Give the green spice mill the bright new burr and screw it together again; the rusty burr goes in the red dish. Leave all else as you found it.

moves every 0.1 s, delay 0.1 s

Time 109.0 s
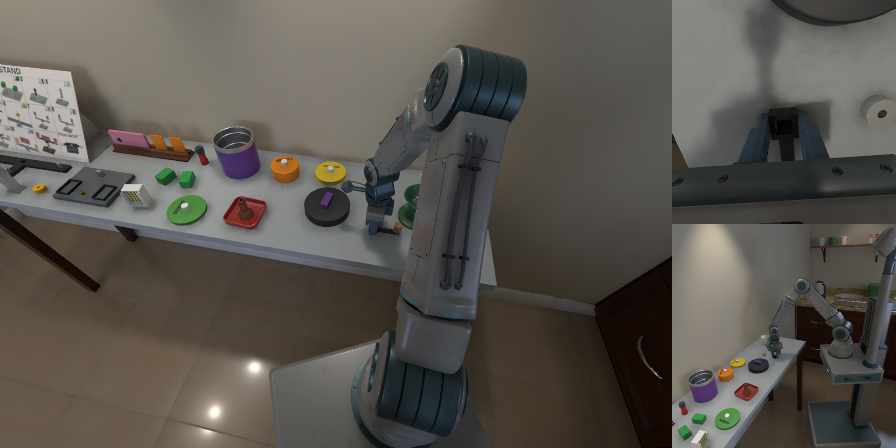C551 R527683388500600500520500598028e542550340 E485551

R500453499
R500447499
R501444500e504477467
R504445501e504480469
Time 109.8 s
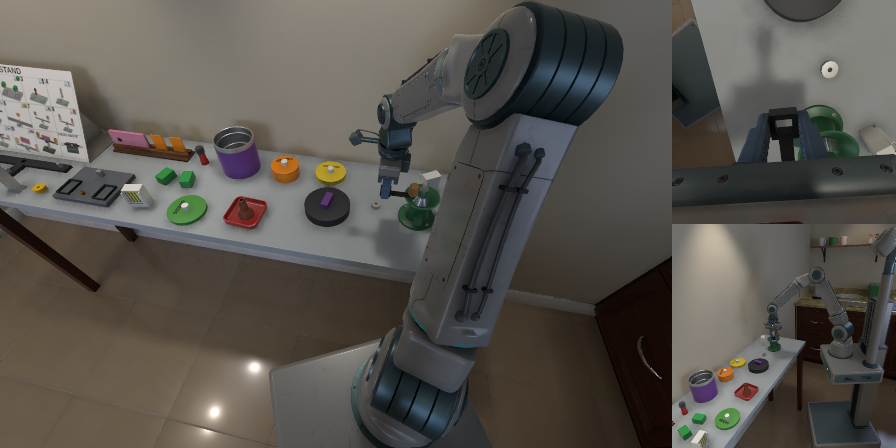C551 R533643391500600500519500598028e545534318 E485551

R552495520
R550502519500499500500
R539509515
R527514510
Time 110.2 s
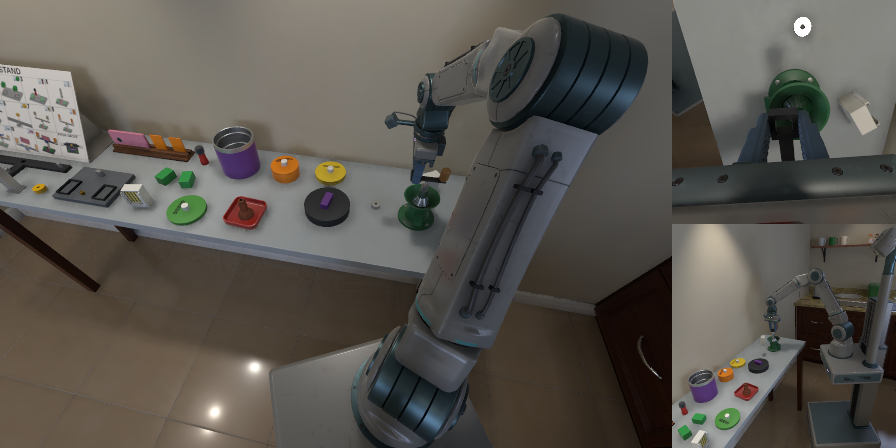C551 R554639399499600500518500598028e553538321 E485551

R513510505
R504503501500500499500
hold
hold
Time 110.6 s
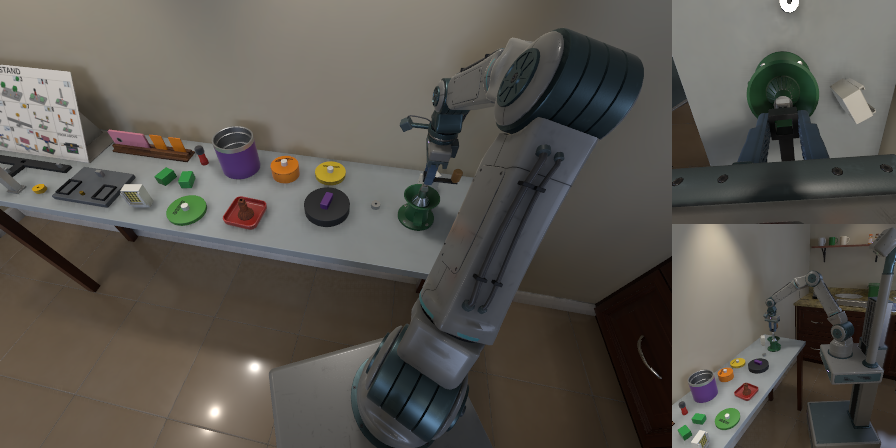C551 R561643402499600500518500598028e557542324 E485551

hold
R499501499
R499502499500499500500
R499503499
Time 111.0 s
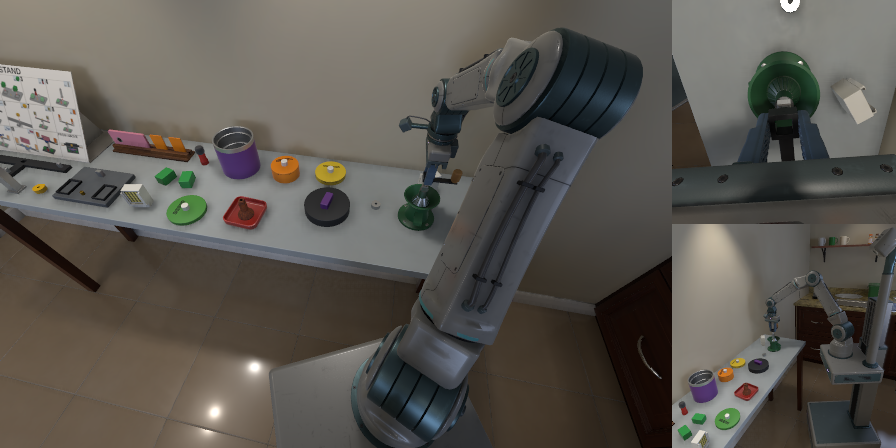C551 R561644401500600500518500598028e557541324 E485551

R500505500
R500505500
hold
hold
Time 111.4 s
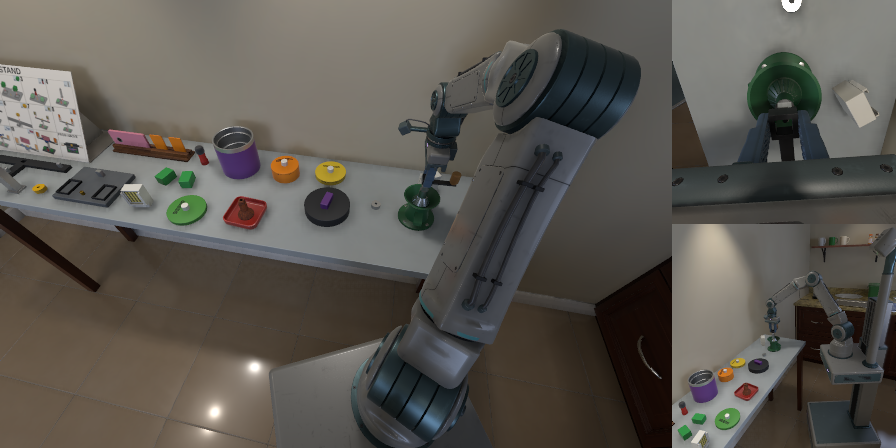C551 R561646401500600500517500599028e557542324 E485551

R500500500
R500503500
R500505500
R500506500
R500505500
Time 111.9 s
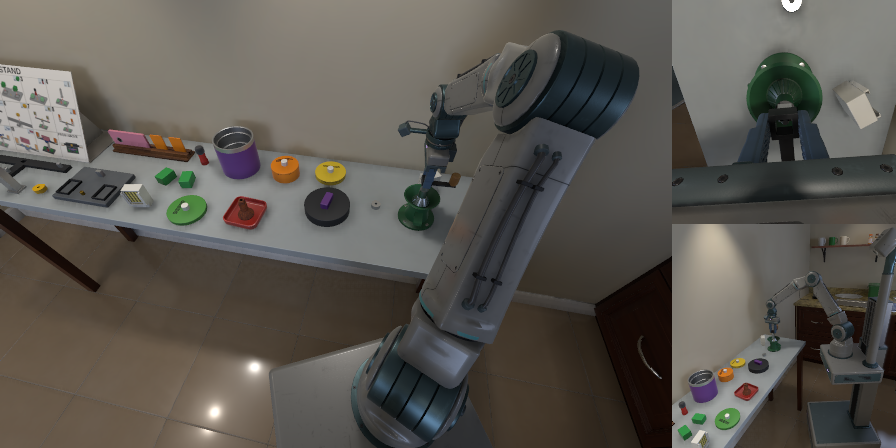C551 R561647401500600500517500599028e557542325 E485551

R500505500
R500505500
R500506500
R500506500
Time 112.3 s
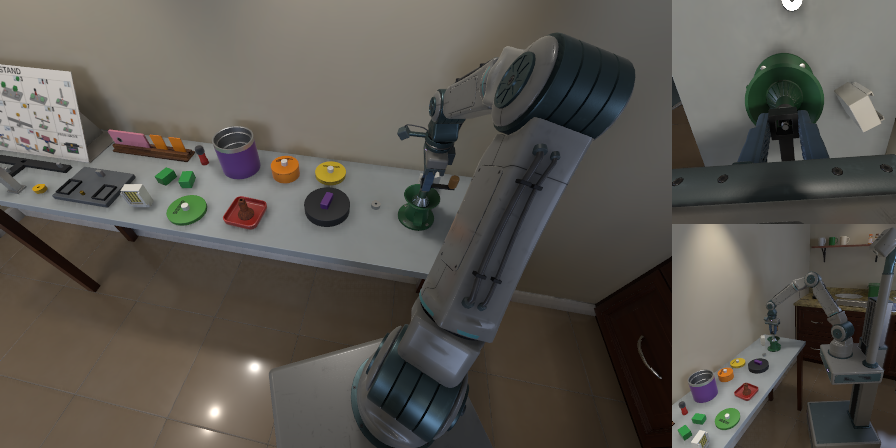C551 R561649401500600500517500599028e557543326 E485551

R500506500
R500505500
R500505500
R499505500500500500514
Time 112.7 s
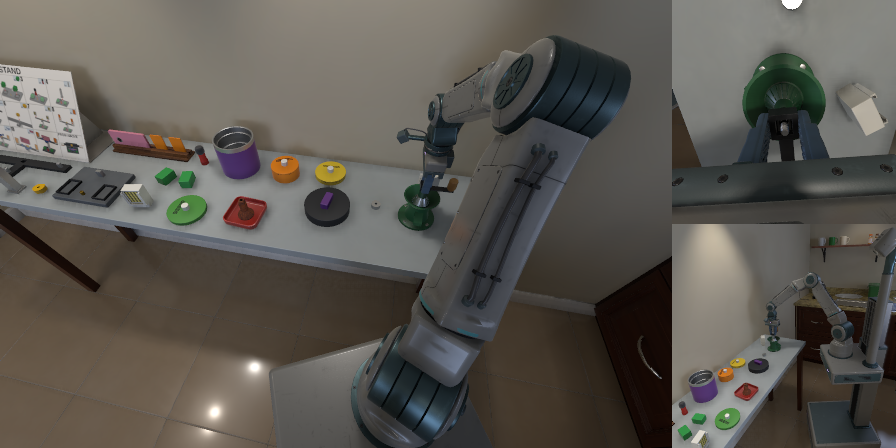C551 R561652401500600500517500599028e558544327 E485551

R499503500
R500501500
hold
hold
hold
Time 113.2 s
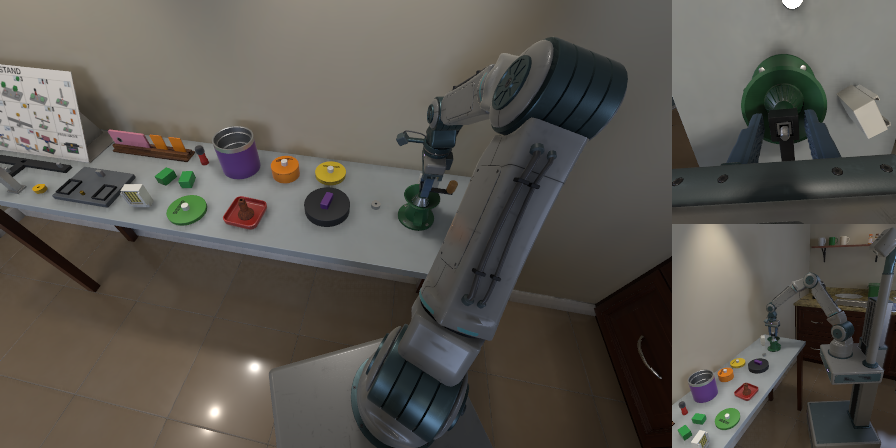C551 R561653401500600500517500599042e558545328 E485551

R500486499
R498473500500499500504
R486468504500496500500
R474472509500493499500
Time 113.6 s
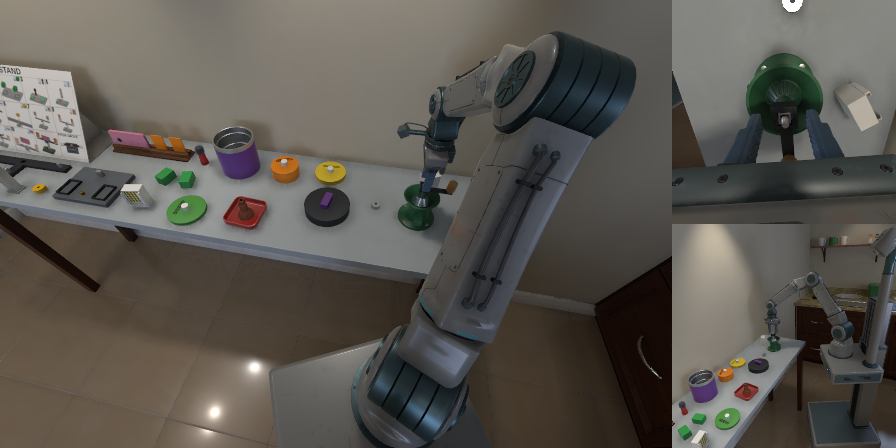C551 R560646402500600500516500599046e557543326 E485551

R461482514500491499500
R454493516500490500500
R454507517500489500500
R457519516500488500500
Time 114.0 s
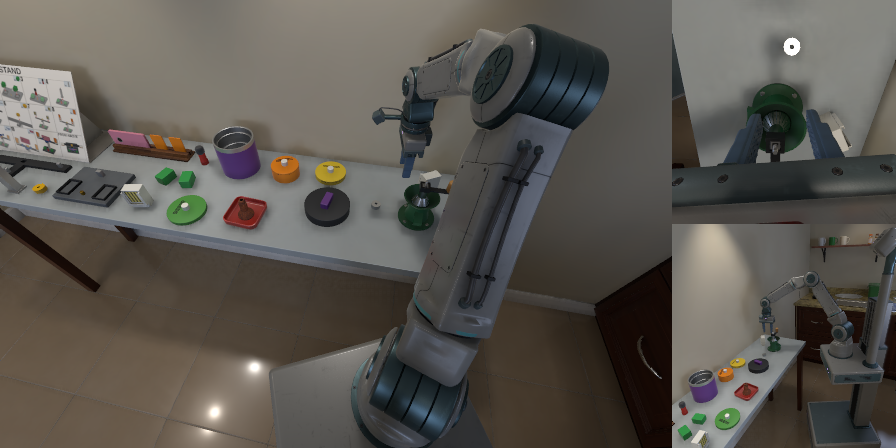C551 R543640408500600500502500600046e551542327 E485551

R467532512500488500500
R479543508500488500500
R490549504500489500500
R497549501500490501500
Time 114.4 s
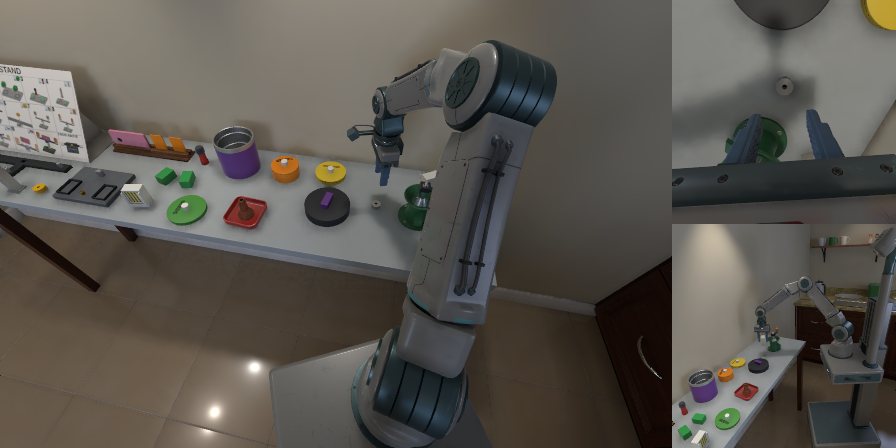C551 R531655412500600500484500599046e547549337 E485551

R500541500500492501500
R501531500500494500500
R500517500e504509507
hold
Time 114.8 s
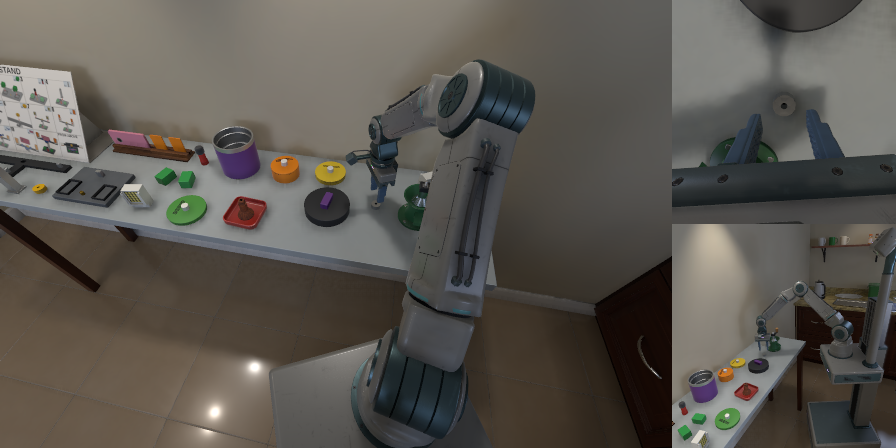C551 R530671412500600499473501596046e549557344 E485551

hold
hold
R500509500
R501518500501500500500
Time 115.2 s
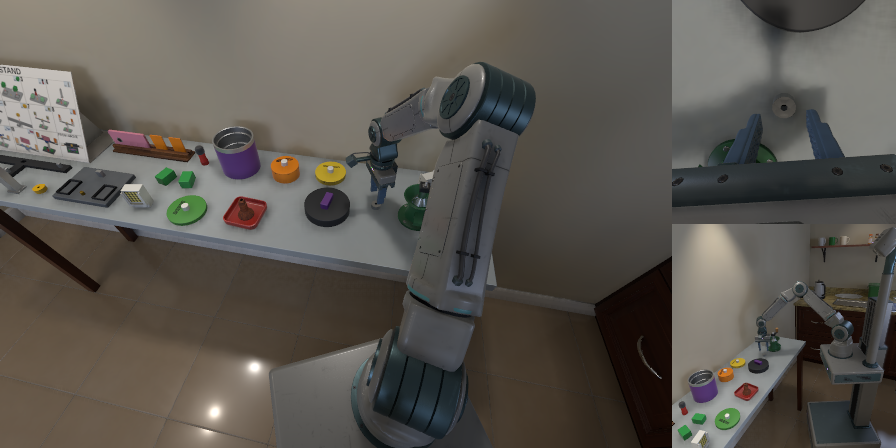C551 R530672412500600500474500596046e550558345 E485551

R501520500
R500516500
R500513500
R500511501
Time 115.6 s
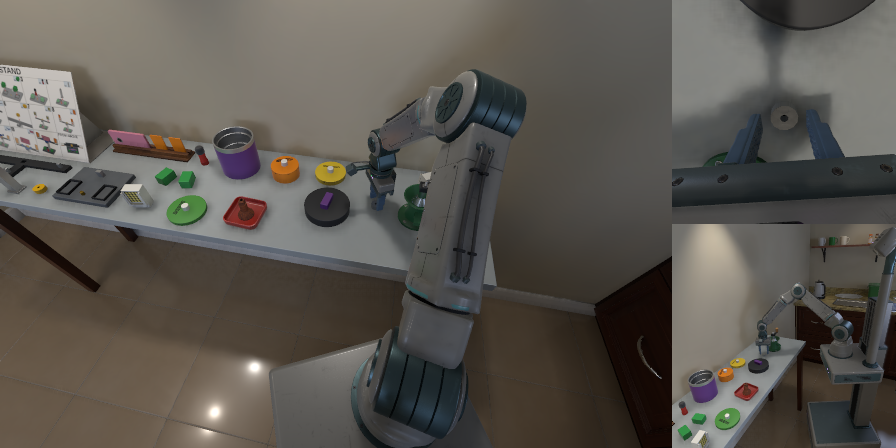C551 R530679412500600501474499596046e550561348 E485551

R500508500
R500504500
hold
hold
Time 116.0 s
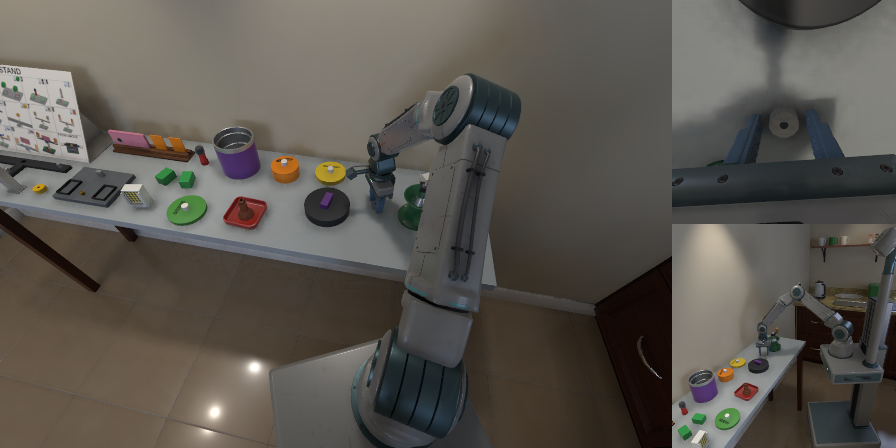C551 R530682412500600501474499596046e550563349 E485551

R500500500500500500460
R500500500500500500460
R500500500500500500460
R500500500500500500490
R500500500500500500490
R500500500500500500490
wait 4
R500485500
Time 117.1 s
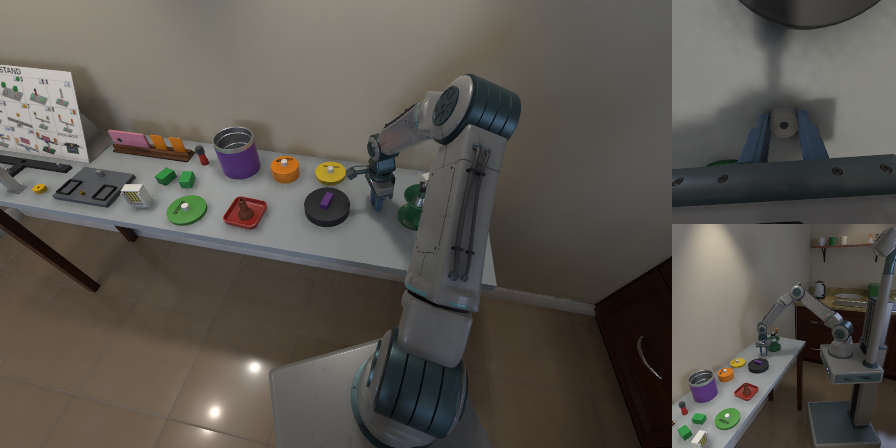C551 R530683412500600501474499596027e550563349 E485551

R500469499500499500500
R500455499500496500500
R500449499500494500500
R501445500499493500500
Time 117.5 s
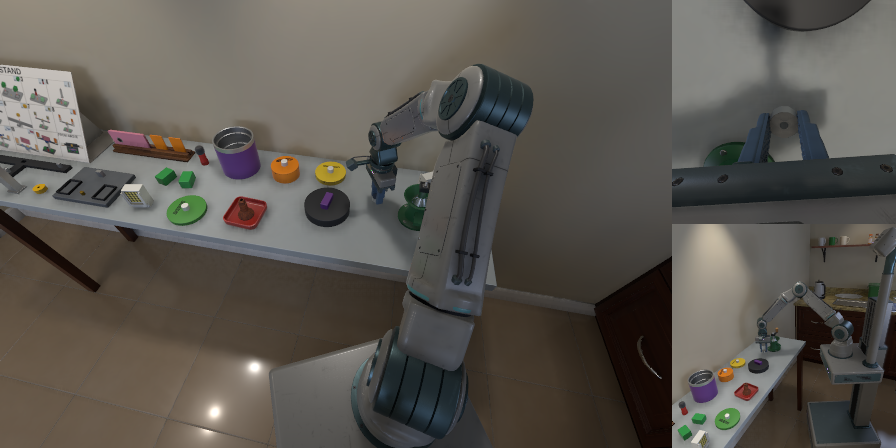C551 R530671412500600501471499596027e550557345 E485551

R503445498499493500500
R510448496500492500500
R520453493500491500500
R533466488499491500500
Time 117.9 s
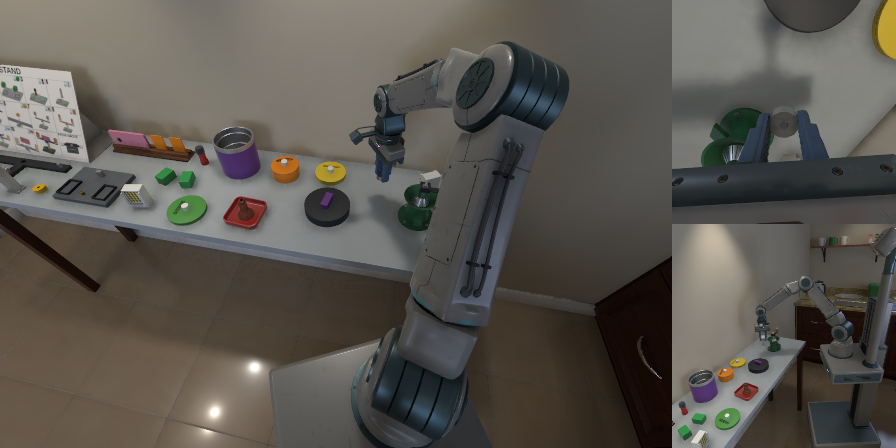C551 R532648411500600501461499592027e551548334 E485551

R544481485499491500500
R550494483500491500500
R549503483500491500500
R537511487500494499500
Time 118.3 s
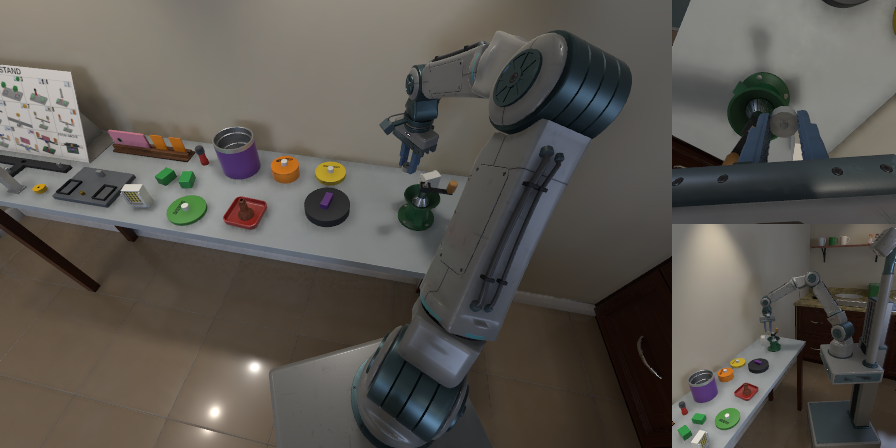C551 R550638405499600500448499586027e558543325 E485551

R523516492499496499500
R510512497
R503505499e506503500
hold
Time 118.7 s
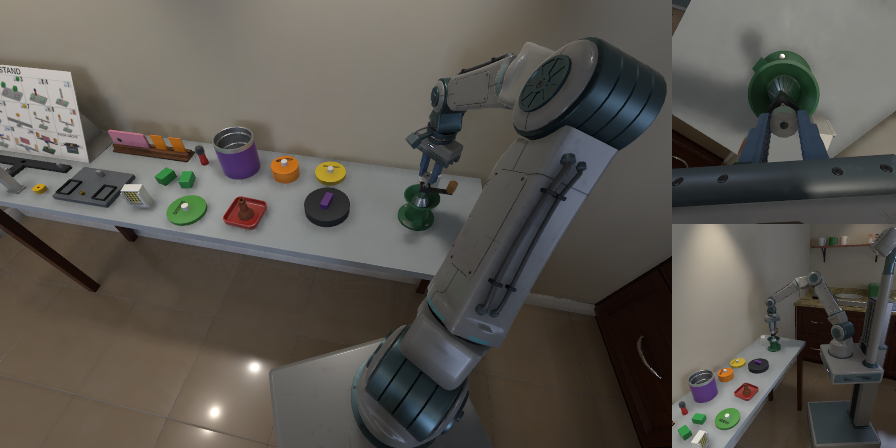C551 R561643402500600500442500582027e563544323 E485551

hold
hold
R500500500500500501500
R500502500500500503500
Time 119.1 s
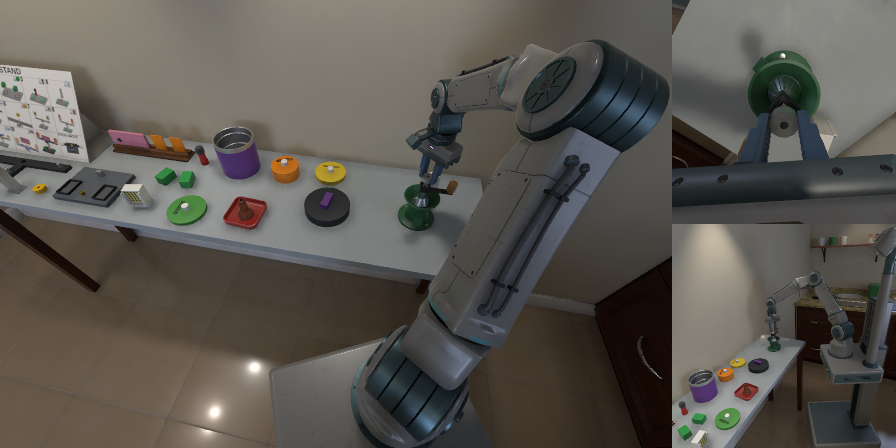C551 R561644402500600500443500582027e564544323 E485551

R500504500
R500505500
R500505500
R500505500
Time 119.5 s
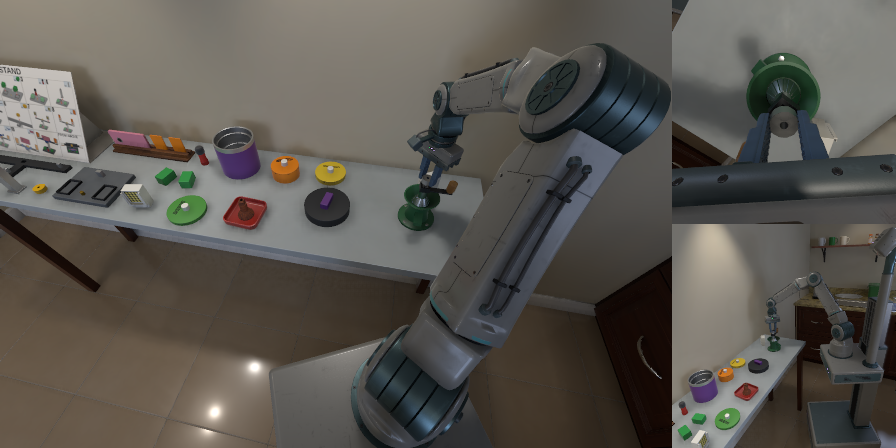C551 R561645402497600500443498582027e565545323 E485551

R500506500
R500506500
R500504500
hold
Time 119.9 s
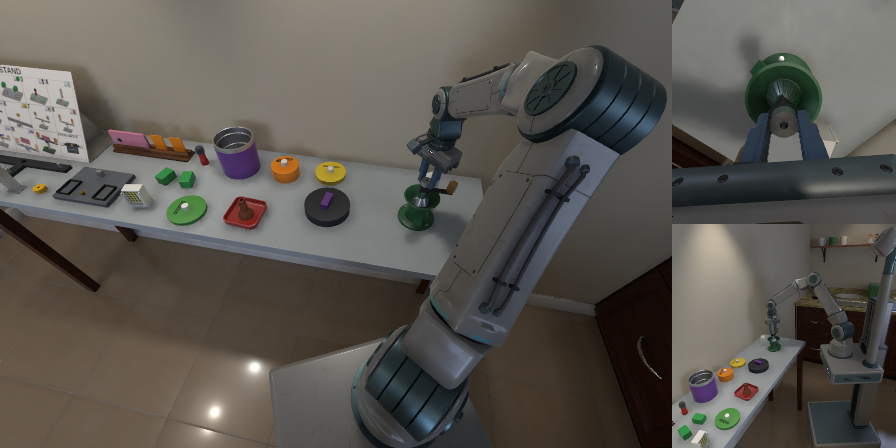C551 R561647402498600500443499582027e566546324 E485551

hold
R500502500499515500500
R500502500499531500500
R500502500499544500500
R500501500499552500500
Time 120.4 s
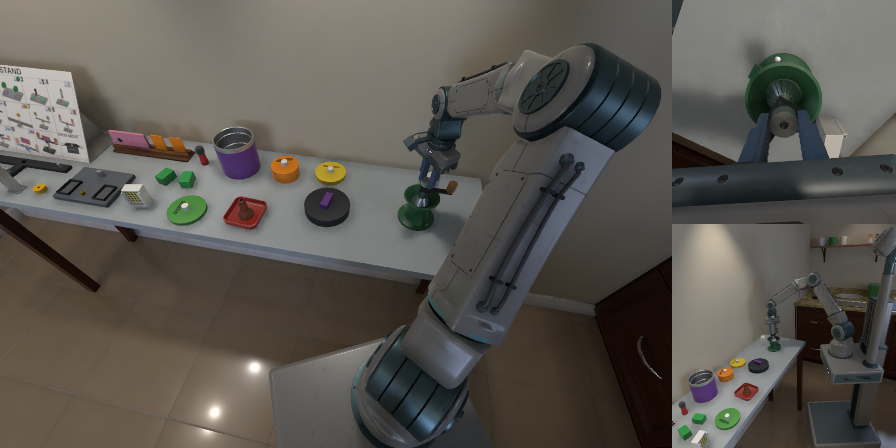C551 R561647402498600500462499592027e564545325 E485551

R500501500499556500500
R500501500499557500500
R500501500499557500500
R499501500499556501500
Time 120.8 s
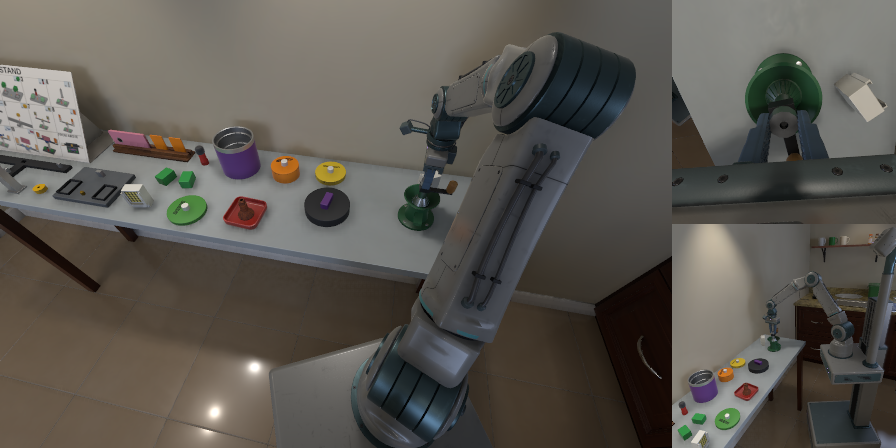C551 R561648402498600500539501592027e556543326 E485551

R499501500499556501500
R499501500499557501500
R499501499499557501500
R499501499499556501500
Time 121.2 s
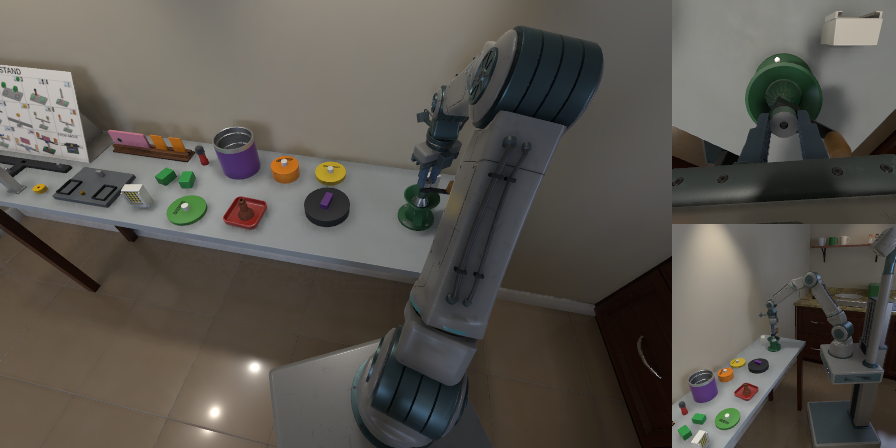C551 R561648402499600500595501532027e549541328 E485551

R499501499499556501500
R499500499499556501500
R499500499499556502500
R499500499499557502500
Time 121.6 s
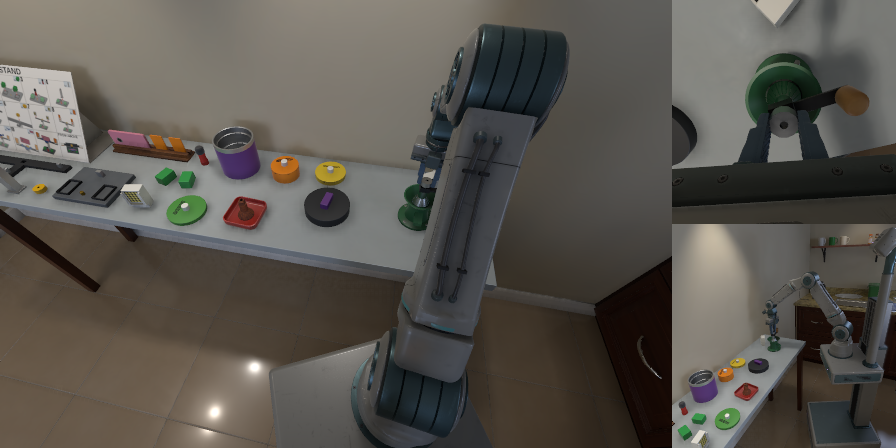C551 R561648401499600500588500452027e542541329 E485551

R499500499499557501500
R498499499499556501500
R498499499499556501500
R498499499499556501500e490502504
